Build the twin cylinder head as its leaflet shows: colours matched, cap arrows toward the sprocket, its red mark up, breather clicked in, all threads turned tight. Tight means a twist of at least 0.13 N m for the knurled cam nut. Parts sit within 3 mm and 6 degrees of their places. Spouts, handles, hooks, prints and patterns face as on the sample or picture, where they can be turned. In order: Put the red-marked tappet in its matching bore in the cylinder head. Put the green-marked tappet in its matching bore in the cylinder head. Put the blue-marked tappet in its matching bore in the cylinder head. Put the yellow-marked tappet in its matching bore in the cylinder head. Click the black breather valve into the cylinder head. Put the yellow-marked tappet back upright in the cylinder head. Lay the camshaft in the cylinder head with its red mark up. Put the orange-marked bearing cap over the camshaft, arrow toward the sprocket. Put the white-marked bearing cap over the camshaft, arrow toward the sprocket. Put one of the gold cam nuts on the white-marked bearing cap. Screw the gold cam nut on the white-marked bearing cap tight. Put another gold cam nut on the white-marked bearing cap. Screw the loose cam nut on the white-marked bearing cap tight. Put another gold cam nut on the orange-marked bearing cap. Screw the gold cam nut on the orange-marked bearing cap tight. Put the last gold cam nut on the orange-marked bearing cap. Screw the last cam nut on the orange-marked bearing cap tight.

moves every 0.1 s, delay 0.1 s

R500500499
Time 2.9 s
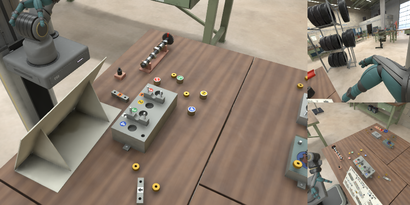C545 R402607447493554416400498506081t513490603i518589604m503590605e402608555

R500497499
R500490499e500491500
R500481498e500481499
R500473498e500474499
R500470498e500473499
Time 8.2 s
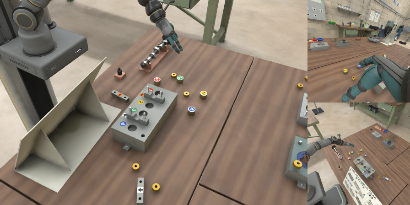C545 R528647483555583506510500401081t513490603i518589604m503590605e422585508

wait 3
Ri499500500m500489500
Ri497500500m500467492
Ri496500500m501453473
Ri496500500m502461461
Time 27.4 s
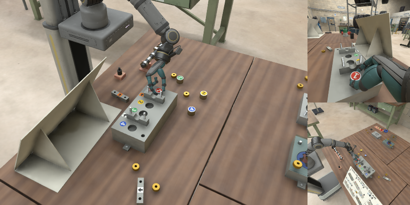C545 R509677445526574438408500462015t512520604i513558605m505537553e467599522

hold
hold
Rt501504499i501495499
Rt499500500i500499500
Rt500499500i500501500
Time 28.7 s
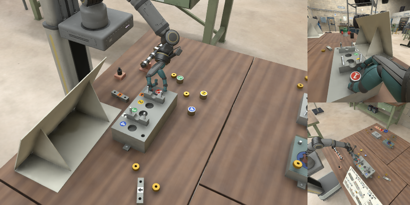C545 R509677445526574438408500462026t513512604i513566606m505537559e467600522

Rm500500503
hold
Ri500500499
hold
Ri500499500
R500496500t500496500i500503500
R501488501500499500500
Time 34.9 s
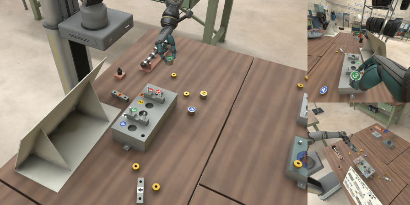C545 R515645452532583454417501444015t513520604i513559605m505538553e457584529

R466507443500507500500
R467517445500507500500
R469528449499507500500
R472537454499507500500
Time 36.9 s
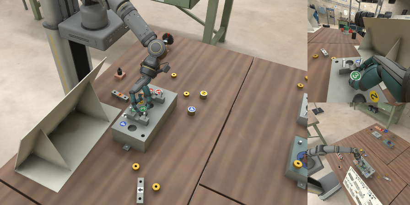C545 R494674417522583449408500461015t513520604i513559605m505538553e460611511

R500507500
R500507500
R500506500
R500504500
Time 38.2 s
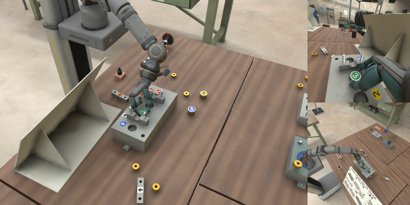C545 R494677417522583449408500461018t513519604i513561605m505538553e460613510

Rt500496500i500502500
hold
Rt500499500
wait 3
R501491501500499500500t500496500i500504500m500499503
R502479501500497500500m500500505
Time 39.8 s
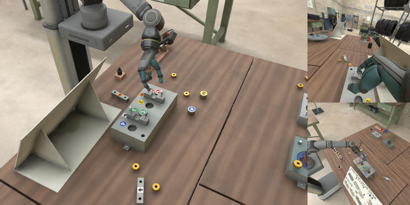C545 R510645423543583464436500424029t513511604i513568605m505537562e452593517

R546500516500476500500
R544515515500476500500
R539529513500476499500
R534538511500476499500
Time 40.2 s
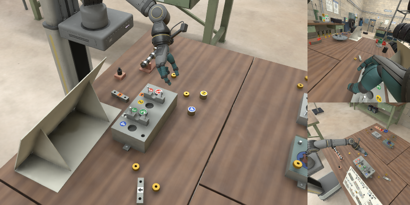C545 R524648428550583476457500410029t513511604i513568605m505537562e453595516

R528546509500476499500
R524551507500476500500
R520557506500476500500
R516560504500476500500
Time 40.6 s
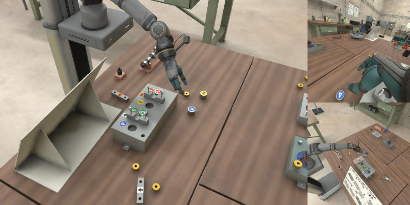C545 R533665431555583491484500401029t513511604i513568605m505537562e453603511

R510555502500480499500
R506544501500485499500
R503527501500491499500
hold
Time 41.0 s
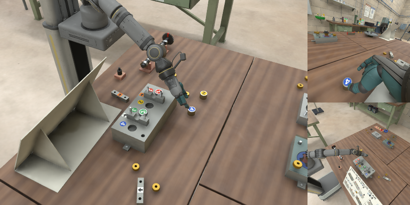C545 R536682432556583502504500400029t513511604i513568605m505537562e452615506

hold
hold
hold
R503506499
R506512499
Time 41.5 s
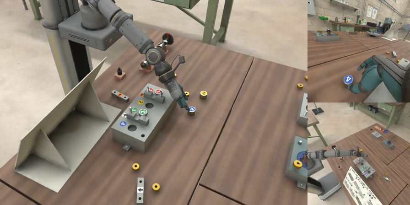C545 R536683432556583503505500400029t513511604i513568605m505537562e452616506

R510517500
R512518500t500501500
R510516500t500505500i500495500
R508512500t500501500i500498500
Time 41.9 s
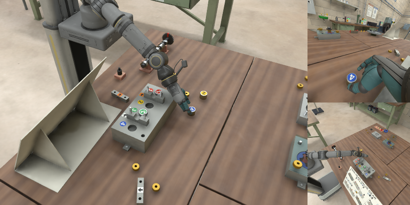C545 R540689432556583503505500400025t513513604i513565605m505537562e456622506

R505506500t500504500i500496500
Rt500499500i500501500
hold
Rt500502500i500498500
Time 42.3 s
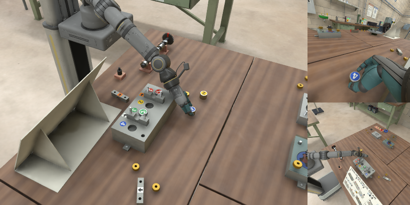C545 R541691432556583503505500400025t513514604i513565605m505537562e457624506

Rt500505500i500496500
Ri500496500
Rt500504500i500496500
Rt500504500i500496500
Rt500504500i500496500
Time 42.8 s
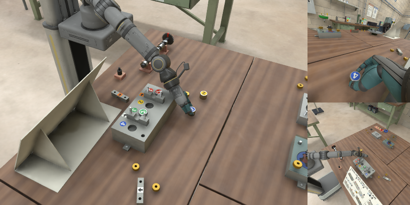C545 R541691432556583503505500400017t513519604i513560605m505537562e457624506

Rt500499500i500501500
Rt500503499i501496499
Rt500507498i501492498m500500497
Rt500509498i501491498
hold
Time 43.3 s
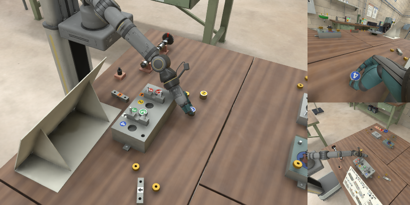C545 R541691432556583503505500400015t513520604i513558605m506537561e457624506

Rm500500497
Rt501508499
Rm500500497
hold
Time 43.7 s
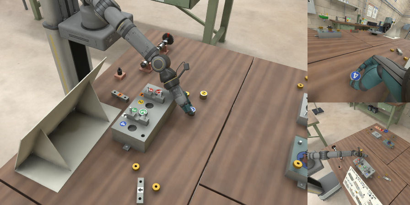C545 R541691432556583503505500400015t513520604i513558605m506537557e457624506

Ri501492498m500500498
R500498500
R500489500m500500498
R500475500
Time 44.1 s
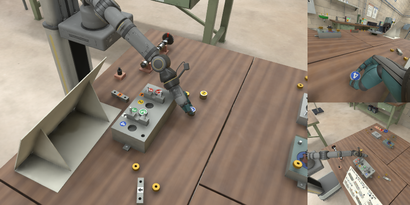C545 R541690432556583503505500400015t513520604i513558605m506537555e457624506

R500456500
R499440500t501509498i501492499m500501499
R499431500
R500428500
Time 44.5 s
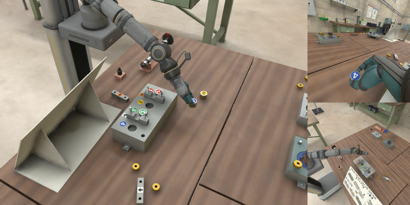C545 R541669432556583503505500400015t513520604i513558605m506538553e453615507

R500428500
R500428500
R500429500
R500430500
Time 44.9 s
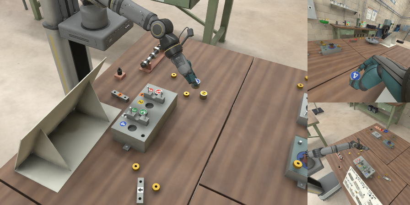C545 R541648432556583503505500400015t513520604i513559605m506538553e452607508

R500439500
R500452500
R500471500
hold
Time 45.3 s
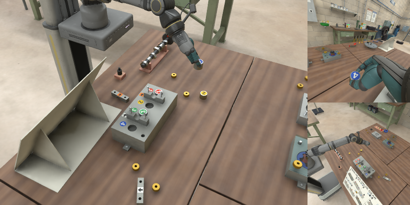C545 R541630432556583503505500400015t513520604i513559605m506538553e455605511

R500496500
hold
hold
B500496500
B501483500
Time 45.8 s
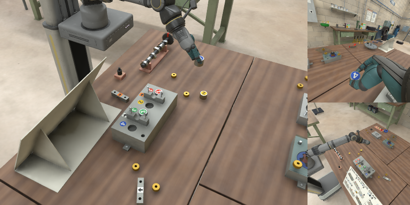C545 R541629432556583503505500400015t513520604i513559605m506538553e455605511

B501467500
B502454500
B502451500
B502456500
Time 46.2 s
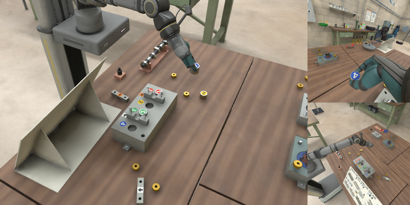C545 R533629417556583503505500400015t513520604i513559605m506538553e448605496

B501469500
B501485500
B501492500
B503487500
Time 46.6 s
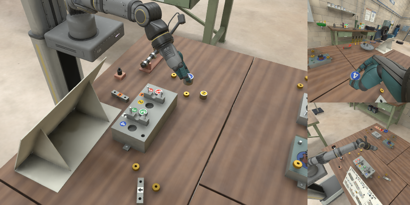C545 R530629409556583503505500400015t513520604i513559605m506538553e445605488

B505475500
B507464500
B508455500
B509447499
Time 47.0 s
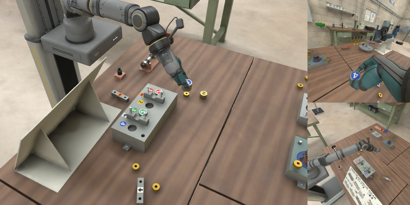C545 R526629394556583503505500400015t513520604i513559605m506538553e441605475

B511440499
B512435499
B513431500
B513429500
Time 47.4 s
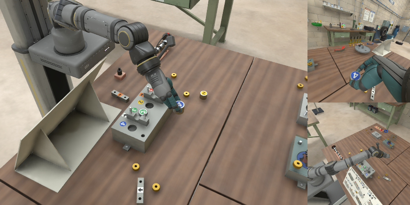C545 R517629367556583503505500400015t513520604i513559605m506538553e433605450

B513429500
B512431499
Rt502508498 B512433499
B511437500
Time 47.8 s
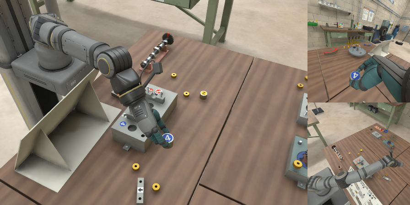C545 R509629343556583503505500400015t513520604i513559605m506538553e424605422

B511443500
B509451500
B508459500
B506469500
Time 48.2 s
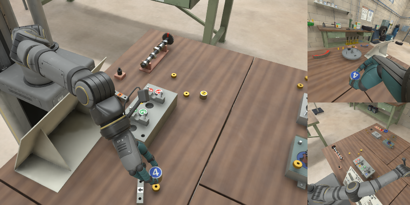C545 R503629321556583503505500400015t514520604i513559605m506538553e418605402

B504479500
B502489500
hold
hold
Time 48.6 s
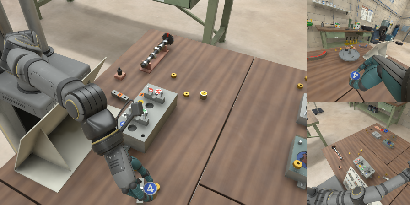C545 R501629317556583503505500400015t514520604i513559605m506538553e416605396

hold
hold
hold
R498490508497498497500
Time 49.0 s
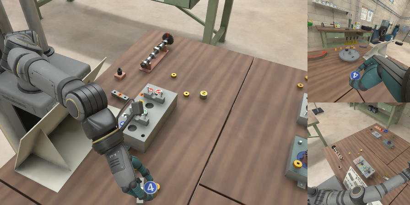C545 R502629317556583503505500400015t514520604i513559605m506538553e416605396

R496480518494496493500
R492474532490493489500
R490476542487490487500
R489484547486487487500
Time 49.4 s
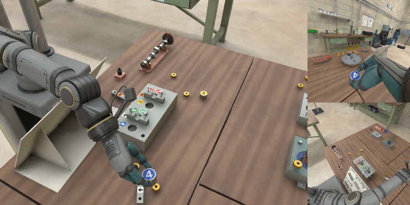C545 R500622325564576498510489401015t514520604i513559605m506538553e402592399

R490491548486484488500
R491497547486482490500t500508499i501491498
R492500545486481493500
R492502543486481495500
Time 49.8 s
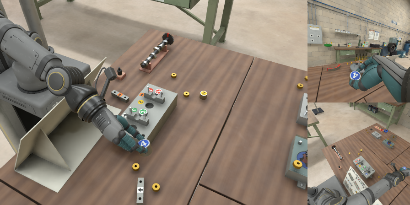C545 R497619341574567499526470408016t514520604i513558605m506538553e395578412

R492503540487481496500
R492505537487480497500
R493507536487479499500
R494509535487479501500
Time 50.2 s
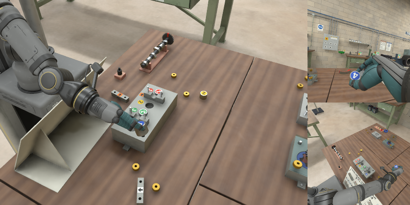C545 R494621355576565506545455423016t514520605i513558605m506538553e395572421

R495511535487479503500
R495513533488479505500
R496514532489479506500e495500500
R496515531490479508500
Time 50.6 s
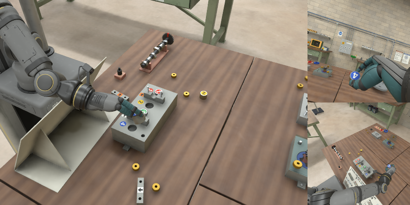C545 R492625367570570514563447443016t514520605i513558605m506538553e394571423

R496517530491479509500
R496518529493479510500
R496520528494479511500
R497522526495479512500
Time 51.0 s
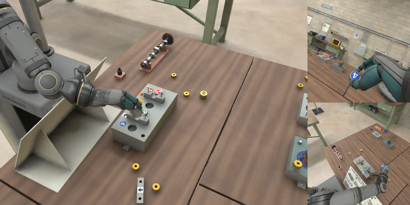C545 R490631377558579522580451466016t514520605i513558605m506538553e394572422

R497524525497479513500
R498527524499480514500
R498529524500480515500
R499532523502481515500
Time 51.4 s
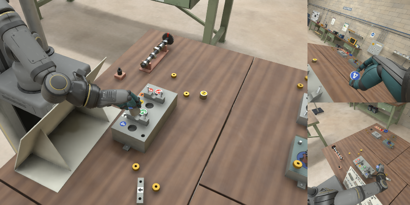C545 R488641386538587532593464489016t514520605i513558605m506538553e396574419

R499534521503481516500
R499538519506482516500
R499541517507483516500
R499546516509485516500
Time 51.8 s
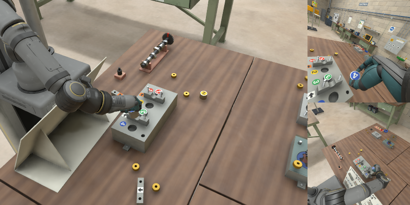C545 R487655394510589544598484510016t514520605i513558605m506538553e403579412

R500548514510487516500t499509498
R500546511510490515500
R501540508509493512500
R500526504506496507500
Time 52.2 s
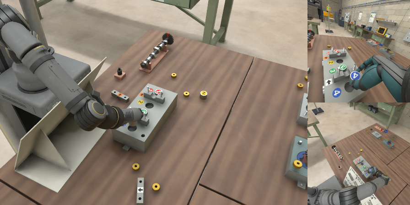C545 R486669398491584553598497520015t512520605i513558605m506538553e412590404

hold
hold
hold
R499501500500500501500
R499502501501500502500
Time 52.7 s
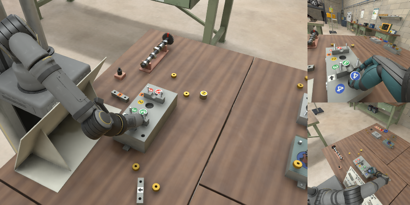C545 R486672399488583555598500522015t512520605i513558605m506538553e413592403

R499504501t502508498
R499504500
R499504500
R500505500
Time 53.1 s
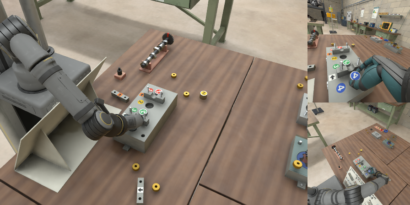C545 R486673399487582556598501522016t513520604i513558605m506538553e414593402

R500506500
R500507500
R500507500
R500507500
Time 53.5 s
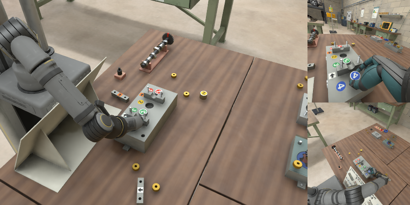C545 R486676399487582556598501522016t513520604i513558605m506538553e414594402

hold
hold
hold
hold
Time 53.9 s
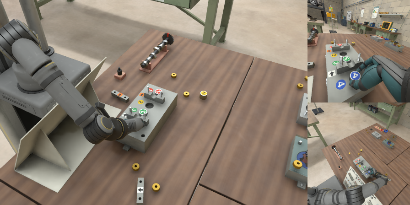C545 R486677399487582556598501522016t513520604i513558605m506538553e415595401

Rt500504499i500496499
Rt500499500i500499500
Ri500501500
Rt500499500i500502500
Rt500498500i500503500
Rt500497500i500503500
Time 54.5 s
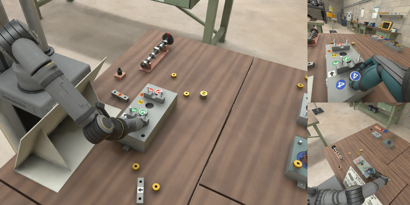C545 R486677399487582556598501522019t513518604i513560605m506538553e415595401

Rt500496500i500504500
Rm500499504
Rm500498506
Rm500499506
